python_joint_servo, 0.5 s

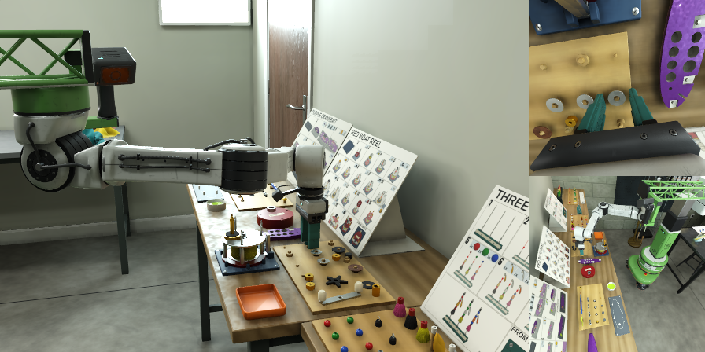R joints 31 89 -100 89 89 -80 63, 925 62 28, 0 0 -100, 8 100 0, 43. Torso joints 324. Base. Camera 372 -1070 564, 34 90 -27, 94 -35 -1
arm.servo_j([0.541, 1.548, -1.745, 1.555, 1.547, -1.398, 1.095])
arm.gripper.move(0.043)
torso.move(0.324)
base.move(0.000, 0.000, 0.000)

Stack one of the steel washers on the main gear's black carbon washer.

arm.servo_j([0.543, 1.548, -1.745, 1.558, 1.546, -1.398, 1.096])
arm.gripper.move(0.000)
